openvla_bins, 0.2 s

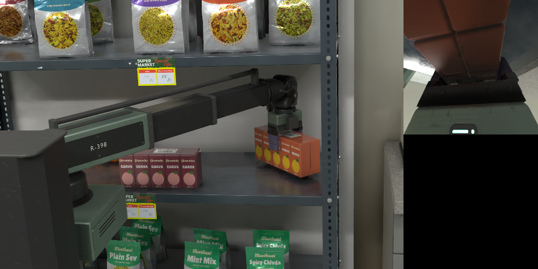R 262 27 2105, 6 96 27, 86 -19 47, 77. Base. Camera 712, -6 -96 -28

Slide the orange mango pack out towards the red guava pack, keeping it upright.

117 133 113 127 104 121 182 128 128 128
